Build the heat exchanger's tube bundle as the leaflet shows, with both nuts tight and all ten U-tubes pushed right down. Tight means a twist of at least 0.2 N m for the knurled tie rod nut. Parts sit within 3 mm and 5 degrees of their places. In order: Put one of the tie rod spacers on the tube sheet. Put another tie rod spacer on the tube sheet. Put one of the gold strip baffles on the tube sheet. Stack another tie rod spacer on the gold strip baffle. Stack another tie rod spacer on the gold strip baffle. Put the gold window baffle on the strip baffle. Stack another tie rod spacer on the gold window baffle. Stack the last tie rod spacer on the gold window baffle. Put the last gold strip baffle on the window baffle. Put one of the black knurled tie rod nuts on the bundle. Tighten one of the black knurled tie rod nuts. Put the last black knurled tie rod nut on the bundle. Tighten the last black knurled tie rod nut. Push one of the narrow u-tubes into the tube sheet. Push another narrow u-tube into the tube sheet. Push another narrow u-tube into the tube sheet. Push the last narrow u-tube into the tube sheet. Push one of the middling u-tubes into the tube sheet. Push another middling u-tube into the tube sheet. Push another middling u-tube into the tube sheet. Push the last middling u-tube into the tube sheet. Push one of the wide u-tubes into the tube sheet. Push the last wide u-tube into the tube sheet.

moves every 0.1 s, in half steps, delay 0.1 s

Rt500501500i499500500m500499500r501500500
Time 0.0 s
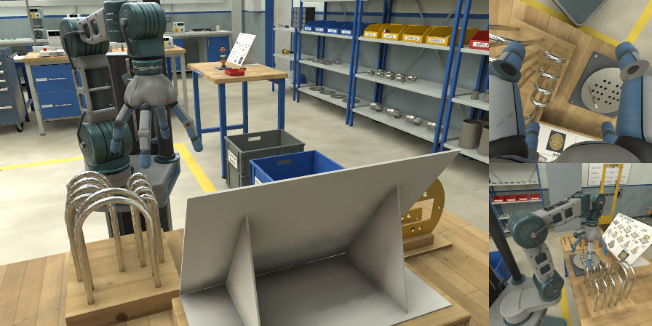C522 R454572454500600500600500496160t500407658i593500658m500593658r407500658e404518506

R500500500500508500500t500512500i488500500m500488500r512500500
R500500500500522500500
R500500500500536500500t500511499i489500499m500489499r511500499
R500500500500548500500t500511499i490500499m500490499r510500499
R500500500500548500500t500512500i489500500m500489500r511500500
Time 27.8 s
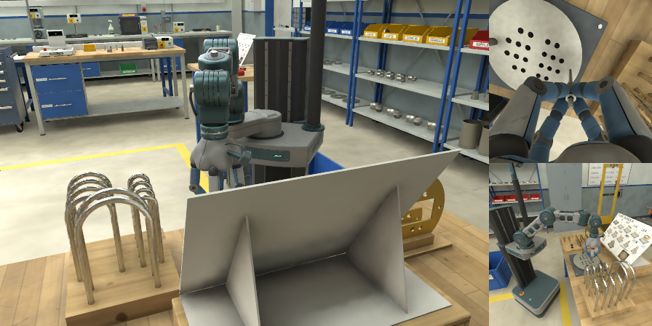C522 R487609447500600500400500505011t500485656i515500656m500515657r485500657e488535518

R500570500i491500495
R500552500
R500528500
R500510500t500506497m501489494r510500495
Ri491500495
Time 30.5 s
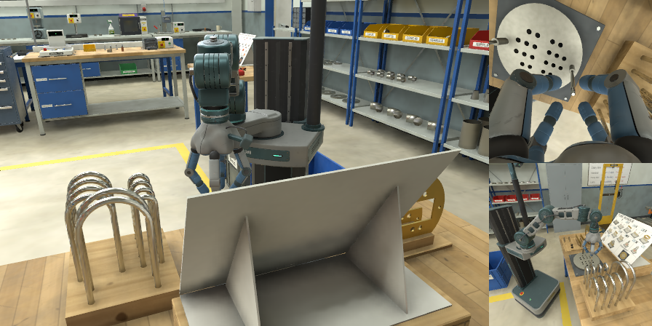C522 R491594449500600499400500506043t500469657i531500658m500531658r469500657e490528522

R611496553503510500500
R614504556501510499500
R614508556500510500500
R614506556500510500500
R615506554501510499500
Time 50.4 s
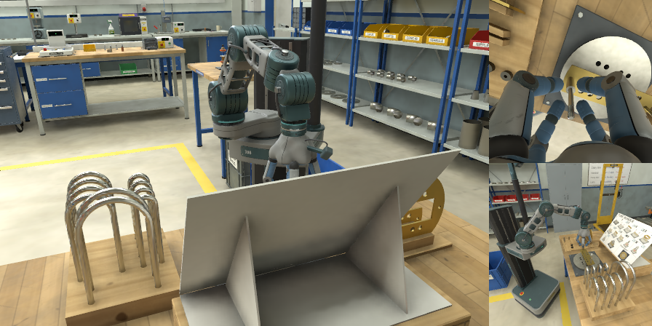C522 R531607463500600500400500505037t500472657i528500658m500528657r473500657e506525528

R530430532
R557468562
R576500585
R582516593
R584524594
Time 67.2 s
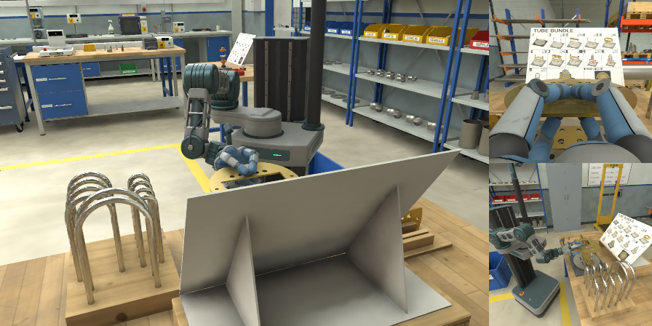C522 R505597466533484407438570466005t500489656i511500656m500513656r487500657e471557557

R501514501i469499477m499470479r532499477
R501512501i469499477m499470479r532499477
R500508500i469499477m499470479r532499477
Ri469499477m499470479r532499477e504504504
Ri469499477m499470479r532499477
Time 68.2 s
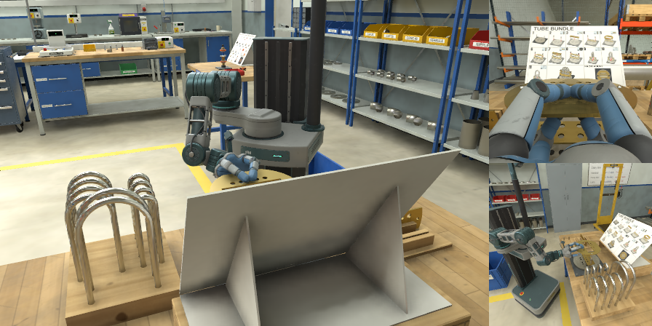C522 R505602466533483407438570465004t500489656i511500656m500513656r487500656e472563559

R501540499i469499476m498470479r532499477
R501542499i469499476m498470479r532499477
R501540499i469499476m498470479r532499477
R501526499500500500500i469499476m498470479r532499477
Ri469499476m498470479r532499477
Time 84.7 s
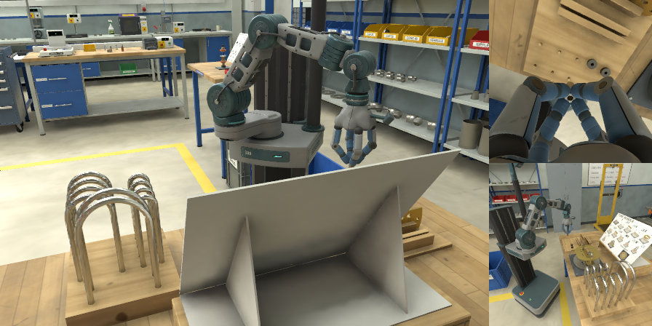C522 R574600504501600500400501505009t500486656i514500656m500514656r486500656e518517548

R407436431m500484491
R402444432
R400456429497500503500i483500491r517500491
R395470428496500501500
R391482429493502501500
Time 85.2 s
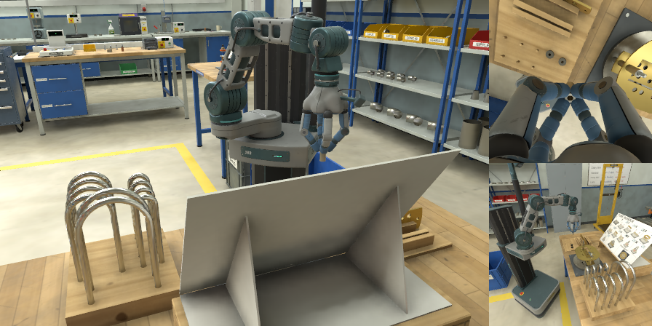C522 R551586487500600499400500504009t500486656i514500656m500514656r486500656e509516546

R390490427493502501500
R390496427493500501500t500509496i484500491m500485492r516500491
R390498427493500501500m500486492r515500491
R387502430494500503500t500508496i485500491r515500492
R388504432494500503500i486500492m500487493r514500492
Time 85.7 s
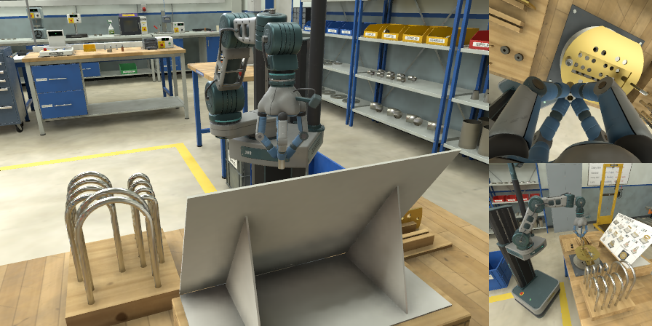C522 R519583466500600493400501505009t500486656i514500656m500514656r485500656e498519538

R388510434
R389516439m500488493
R403518445t500507496e468540456
R425514457i487500493r513500493e475536461
R453508475e484522480
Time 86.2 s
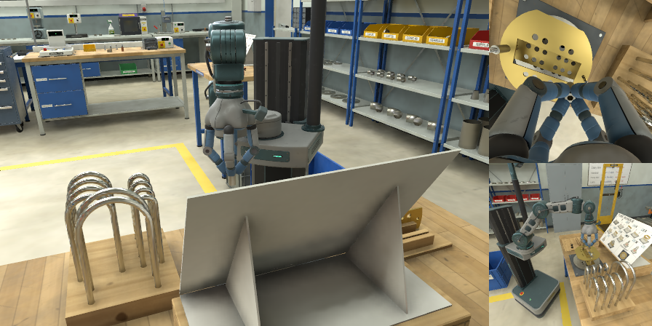C522 R491587450500600492400500505010t500485656i514500656m500514656r485500656e489527526

R481502491t500508496i485500492m500487493r514500492e495504494
Rt500509496i485500491m500486492r515500491
hold
hold
R501508499
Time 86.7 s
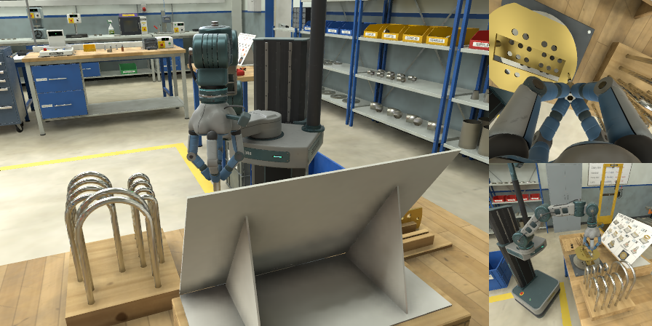C522 R487587448499600491400500505009t500486656i514500656m500514656r485500656e488528525

R500516497
R499522496504500499500
R499526496507500499500
R500542494510500499500
R500556497511500500500
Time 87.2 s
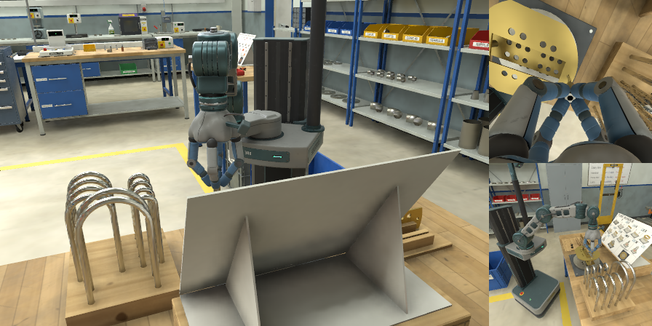C522 R487591447500600494400500505009t500486656i514500656m500514656r485500656e488530523

R500558497507500499500
R499548499t500508496i485500492m500487493r514500492
R500526500500500500500
hold
hold
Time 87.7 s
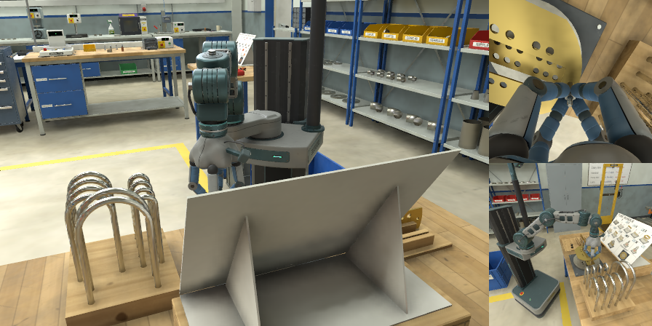C522 R487604447500600500400500505009t500486656i514500656m500514656r485500656e488534519

R500500500
hold
Rt500504498i493500496m500493496r507500496
Rt500499500i501500500m500499500r499500500
Rt500498500i502500500m500502500r498500500
Rt500498500i502500500m500502500r498500500
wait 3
Rr501500500
hold
hold
R500472500t500488501i513500501m500512501r489500501
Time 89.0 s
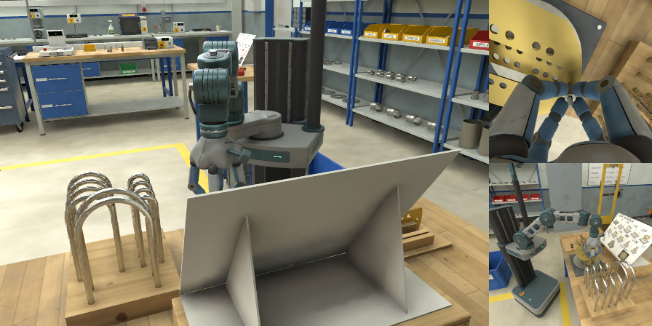C522 R487604447500600500400500505015t500483656i517500656m500517656r483500656e488534519

R506444503t500487501m500513501r487500501
R539442510500504500500i511500501m500511501
R580460522501508499500t500496500i506500500
R609482530500508500500m500503500r497500500
R620498533500510500500t500499500
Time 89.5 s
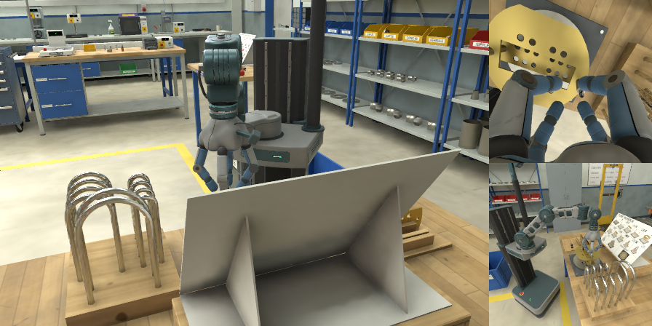C522 R495594449500600500400500508040t500470657i529500657m500529657r471500657e492530521

R625506535500510500500m500501500e549488520
R626506534501510499500
R625506535501512499500
R625506535500512500500
R626506534500510500500
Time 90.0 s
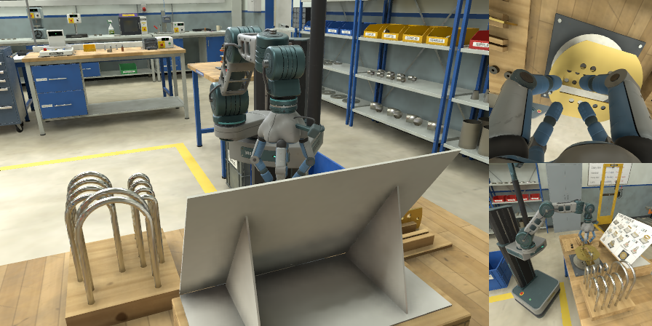C522 R528594458500600500402500518042t500469657i531500657m500531657r469500657e505525527

R625508535501510499500
R625512535501510499500
R623520533500512500500e564514498
R619538532500514500500e564520496
R612556530500514500500e564528493
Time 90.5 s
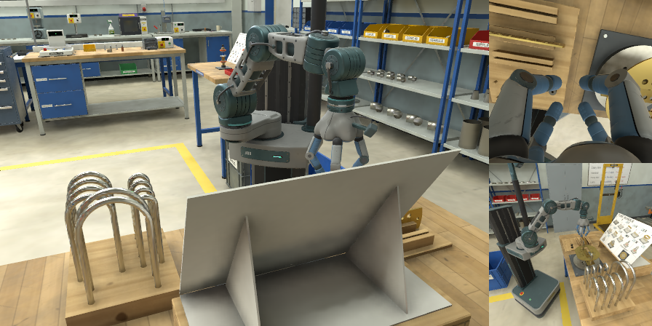C522 R561597467500600500404500528043t500469657i531500657m500531657r469500657e522526527

R602570525499514499500
R591576522499514499500
R569566518499512499500
R548548510499508499500
R524524505
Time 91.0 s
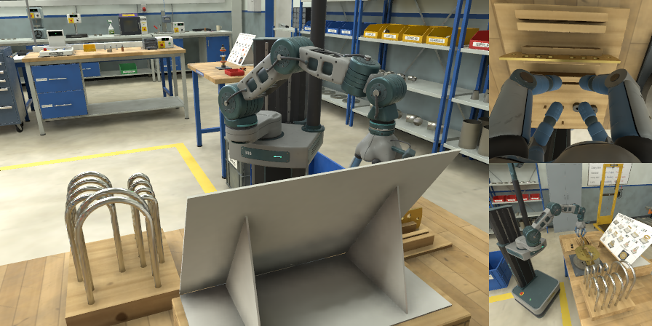C522 R588616474499600500409500541043t500469657i531500657m500531657r469500657e540535525

R507508502501502499500
hold
hold
R500498500
hold
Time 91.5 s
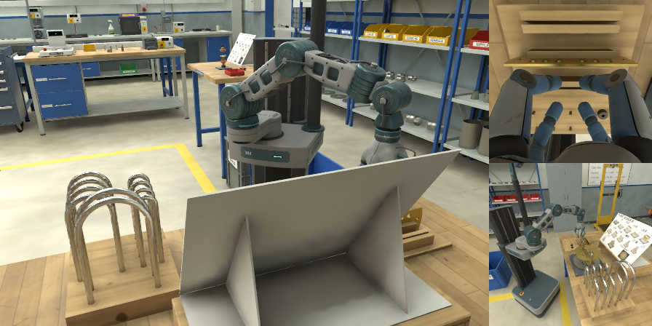C522 R590618475500600500409500542043t500469657i531500657m500531657r469500657e540535524

hold
R500498500
hold
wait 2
R505500479t500505500i496500500m500496500r504500500
R513500458499500501500
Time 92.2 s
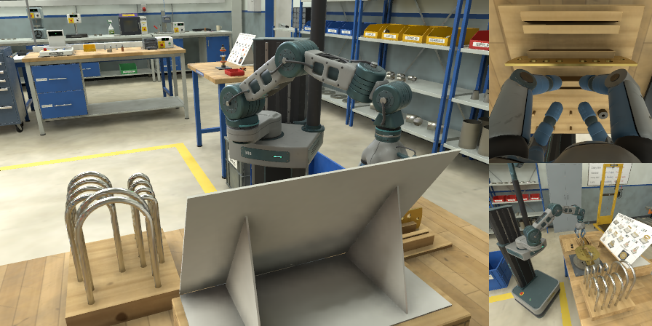C522 R590617473500600500409500542041t500470657i530500657m500530657r470500657e541536523

R517508454t500505500i496500500m500496500
R516518461t500505500i496500500m500496500r504500500
R508534476t500505500i496500500m500496500r504500500
R503548489499500499500t500505500i496500500m500496500r504500500
R500544497t500505500i496500500m500496500r504500500
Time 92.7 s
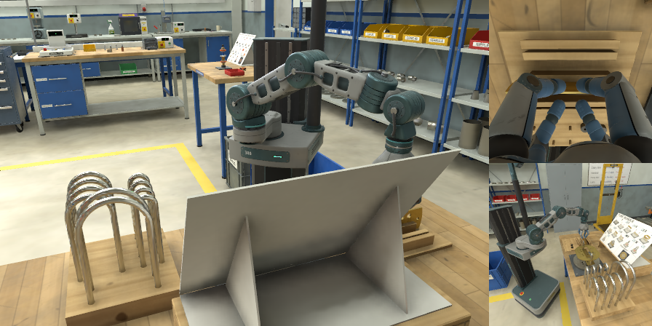C522 R593624464500600500409500542026t500479657i524500657m500524657r476500657e546543517

R499532501t500505500i496500500m500496500r504500500
R500516500t500505500i496500500m500496500r504500500
Rt500505500i496500500m500496500r504500500
Rt500505500i496500500m500496500r504500500
Rt500505500i496500500m500496500r504500500
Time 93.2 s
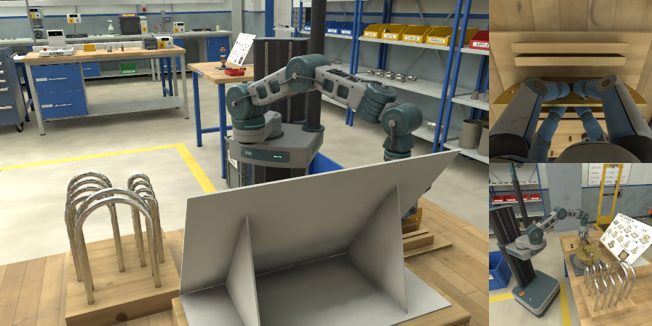C522 R593629464500600500409500542012t500486658i518500657m500518657r482500657e547544516

Rt500505499i496500500m500496500r504500500
Rt500500499i496500500m500501500r499500500
R499500501i496500500m500501500r499500500
Ri495500500
Ri495500500
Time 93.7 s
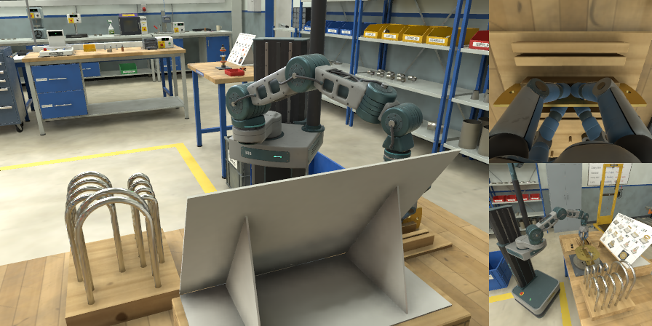C522 R593629464500600500409500542012t500487657i513500657m500518658r482500657e547544517

Rt500503499i495500498m500494498r505500498
Rt500509495i487500492m500485493r514500493
Rt500514492i480500486m500478488r521500488
Rt500515491i477500484m500477486r523500487
Rr521500488
Rm500479487
hold
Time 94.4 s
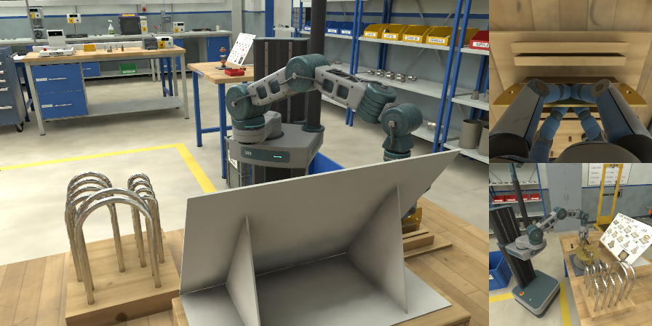C522 R593629464500600500409500542005t500489656i511500656m500514656r486500656e546544517

R500494500
R500470500
R499442501e491484508
R491420505496500498500t500515491i476500484m501477486r522500487
R480410508489500497500t500517489i473500481m501475483r524499484
R457412518476500492500t500519488i470499478m501473481r527499482
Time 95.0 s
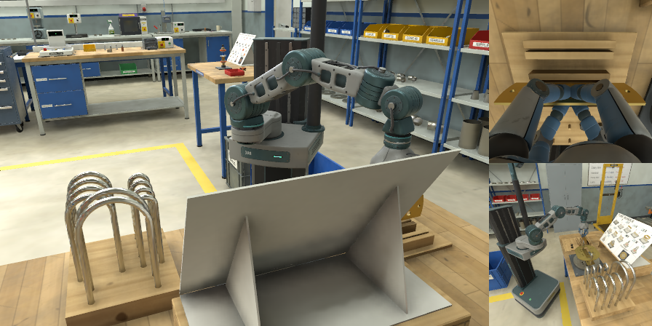C522 R592617465501600497409502542005t500489656i510500656m500513656r487500656e544540519

R435418530464500487500t500520487i470499477m501471479r528499480
R419422536458500484500i470499477m501472480
R415428535458500484500i470499477m501472480
R413438526460500486500i470499477m502472480r527499481
R407446517460500486500i470499477m502472480r527499481
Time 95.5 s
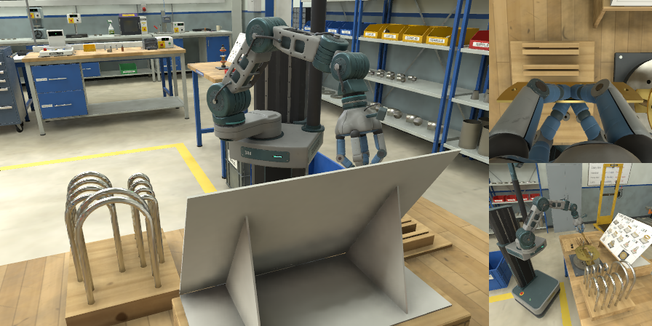C522 R571595471515591460412530536004t500490656i510500656m500512655r487500655e515518549

R401458504461500487500i470499477m502472480r527499481
R397468494464500487500t501520487i470499477m502472480r527499481
R396478487468500489500t501520487i470499477m502472480r527499481
R393484484469500487500t501520487i470499477m502473480r527499481
R393486481469500487500t501520487i470498477m502473480r527498481
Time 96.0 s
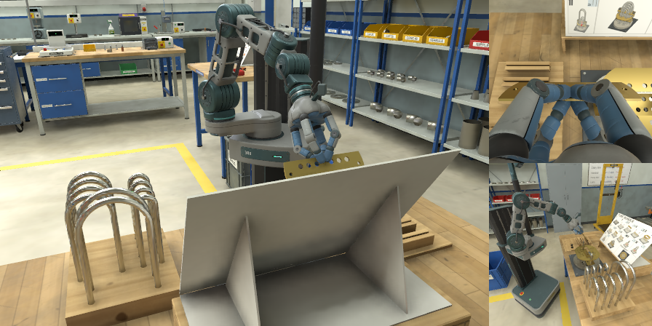C522 R547587470523573436416548524004t500490656i510500656m500512655r488500655e497512565

R392486480468500489500t501520487i470498477m503473481r527498481
R393490479465500489500t501520487i470498477m503473481r527498481
R398498477462500486500t501520487i470498477m503473481r527498481
R416516480458498484500t501520487i470498477m503473481r527498481e471528483
R436532483455498484500t501520486i470498477m503473481r526498481
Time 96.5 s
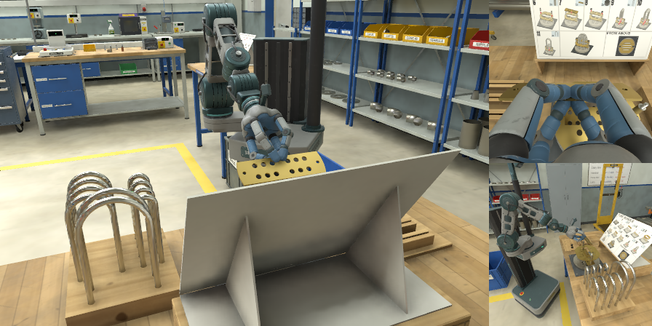C522 R518586463532542415423564503004t500490656i510500656m500512655r488500655e484513572

R451542485454500483500t501520487i470498478m503473482r526498482
R458546484454500483500t501520487i470498477m503473481r526498482
R464540487461502484500t501520487i470498477m503473482r526498482
R471528492469502487500t501520487i470498477m503473482r526498482
R486514497482500492500t501520487i470498477m503474482r526498482
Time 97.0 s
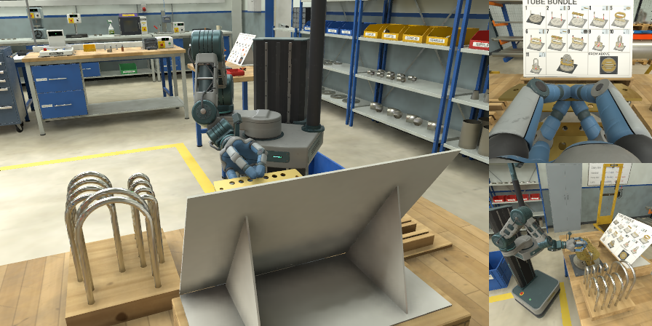C522 R508595460534509406432571482004t500490656i510500656m500512655r488500655e477529557

Rt501520487i469498477m504474482r526498483
R503496500497498500500t501520487i469498477m504474482r526498483
Rt501520487i469498477m504474482r525497483
R501498499t501520487i469498477m504474482r525497483
R501500499499500499500t501520487i469497477m504474482r525497483
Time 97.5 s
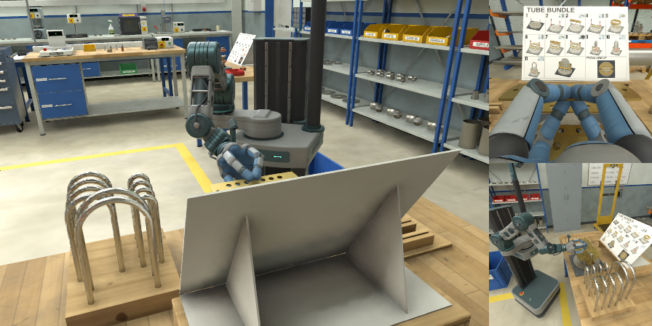C522 R507596459535503406433571478004t500490656i510500656m500512655r488500655e473538554

Rt501521487i469497477m504474482r525497483
Rt501521487i469497477m504474482r525497483
R499498501497500500500t501521486i469497477m504474482r525497483
R500500503496498498500t501521486i469497476m504474482r525497483
R498500504494496497500t501521486i469497476m504474482r525497483
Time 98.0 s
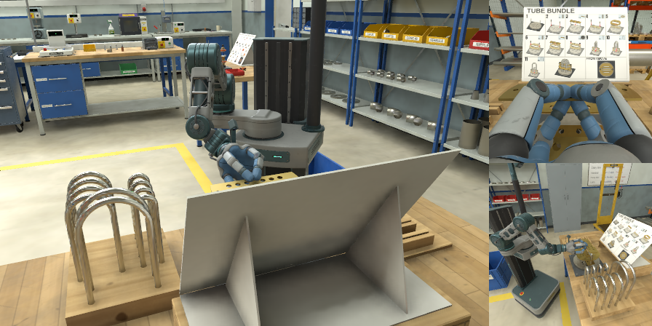C522 R507597459535501406433571476004t500490656i510500656m500512655r488500655e473539554

R498500504494496497500t501521486i469497476m504474482r525497483
R496502504494496497500t501521486i469497476m504474482r525497483
R498502504494496497500t501521486i469497477m505475483r525497484
R498504504494496497500t501521486i469497477m505475483r524497484
R500508503t501521486i469497477m505475483r524497484
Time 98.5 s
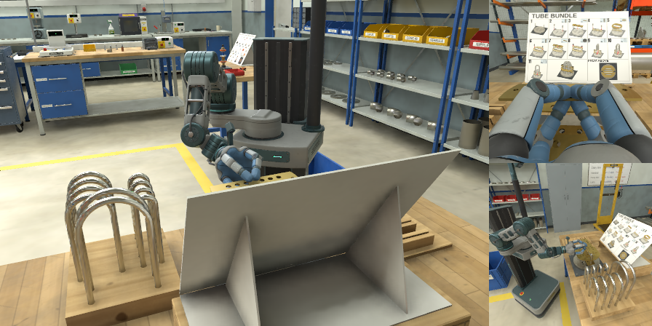C522 R506597460538497407436571471004t500490656i510500656m500512655r488500655e471544554

R499514501496498498500t502521486i469497476m505475483r524497484
R500516500t502521486i469497476m505475483r524497484
R500514500t502521486i469497476m505475483r524497484
Rt502521486i469497476m505475483r524496484
Rt502521486i469497476m505476484r525496484
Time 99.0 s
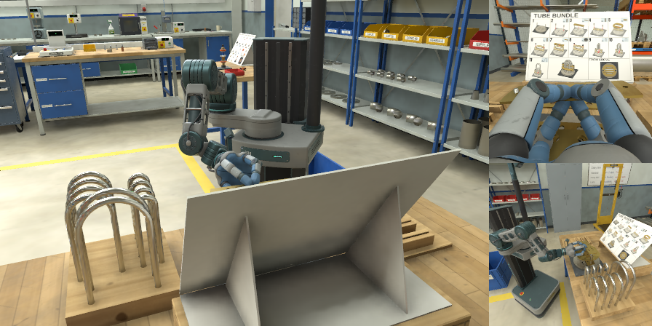C522 R506600461539495408436570469003t500490655i511500656m500512655r487500655e470551553

Rt502521486i469497476m505476484r524496484
Rt502521486i469497476m505476484r524496484
Rt502521486i469497476m505476484r524496484
R501498501t502521486i469496476m505476484r524496484
Rt502521486i469496476m506476484r524496484
R500496503501502499500t502521486i469496476m506476484r524496484
R501496504501504499500t502521486i469496476m506476485r524496485
R500496506500506497500t502521486i469496476m506477485r524496485
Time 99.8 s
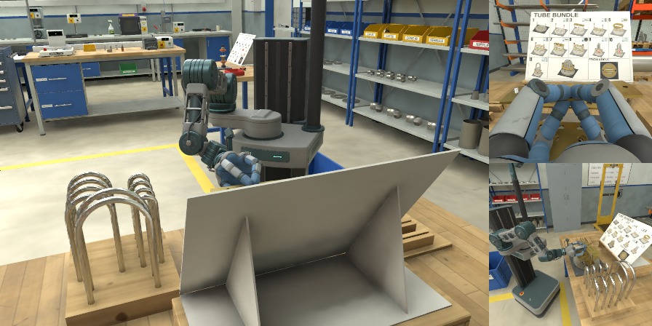C522 R506600461538495408435570470003t500490656i511500656m500512655r487500655e470549553

R500498506t502521486i469496476m506477485r524496485
R500500503500502497500t502521486i469496476m506477485r524496485
R500500500t502521486i469496476m506476485r523496485
R500502500t502521486i469496476m506477485r523496485
Rt502521486i469496476m506477485r523496485
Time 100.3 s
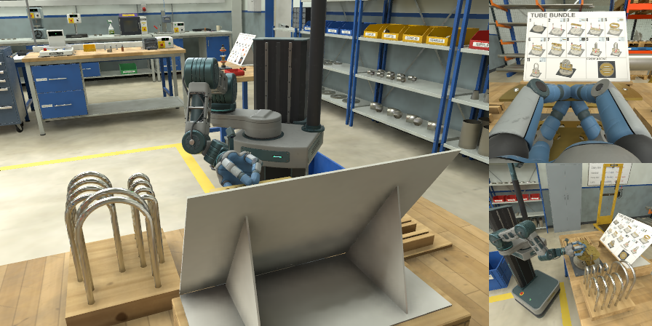C522 R506601462536495407436571472003t500490656i510500656m500512655r487500655e471549553

Rt502521486i469496476m506477485r523496485
Rt502521486i469496476m506477485r523496486
Rt502521486i469496476m506477485r523496486
Rt502521486i469496476m507477485r523495486
Rt502521486i469496476m507477485r522495486
R500500500t501511493i483498489m503488493r512497493
Rt500499500i501500500m500499500r501500500
Rt500498500i502500500m500502500r498500500
Rt500497500i504500500m500504500r496500500
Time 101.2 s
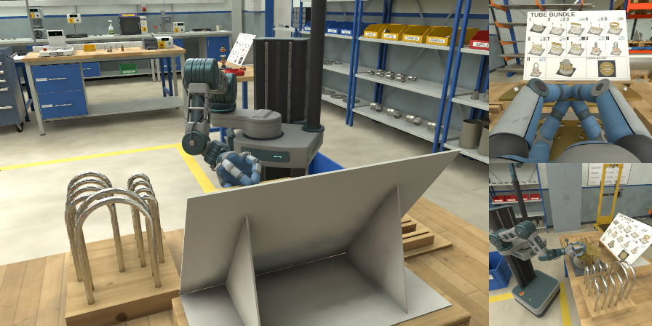C522 R506601462536495407436571472007t500488656i512500657m500513656r486500656e471550553

Rt500494499i507500499m500507500r493500500
Rt500492501i508500500m500509501r491500501
Rm500509502r491500502
Ri503500501m500507502r493500502
Rm500505501r495500501
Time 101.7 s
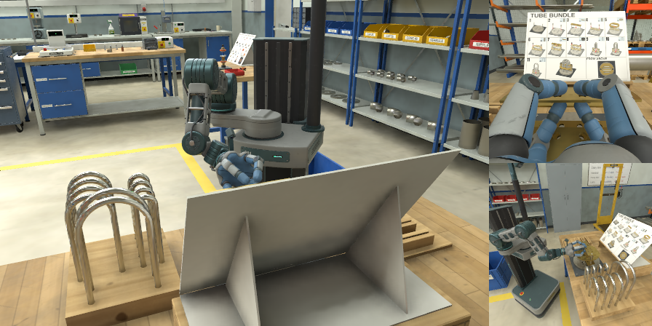C522 R506601462536495407436571471025t500479657i521500657m500523657r476500657e471550553

Rr497500501
hold
Rr501500500
Rm500500501r502500500
Rm500499501r503500500
Rr504500499
R500502500m500498500
R500502500500502500500r504500499
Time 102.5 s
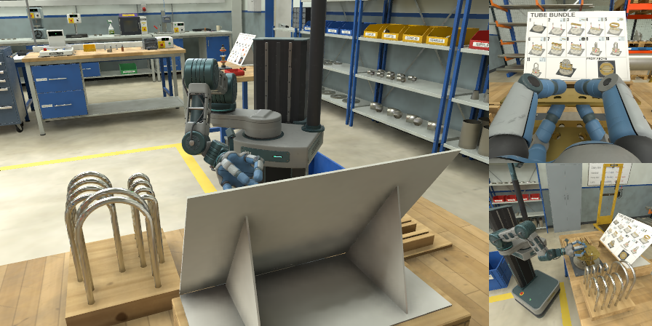C522 R506601462536495407436571472028t500479657i522500657m500526659r474500658e471550553

Rm500498499
R500500500500500500500m500498499r503500499
Rm500498499
Rm500498499
R498500504503500500500t500493500i507500500m500505499r495500499
R490496528511500503500t500488500i512500500m500513499r488500499
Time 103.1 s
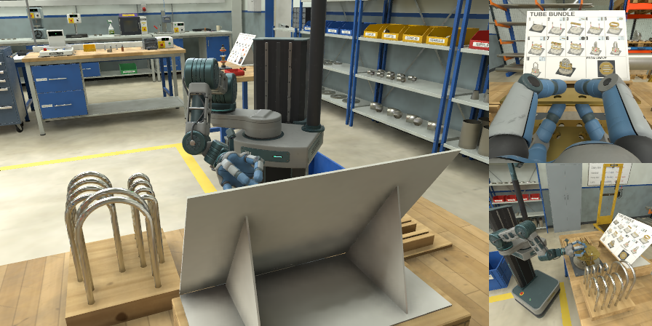C522 R506601462535496406435571472027t500478657i522500658m500524658r476500658e471549553

R482492554521500508500m500514499r487500499
R483480573532498517500m500512499r489500499e504382575
R495470578540494526500r499500501e525356607
R514456574544490536500m500498501r503500501e545358632
R529446563543488544500m500495501e555380645
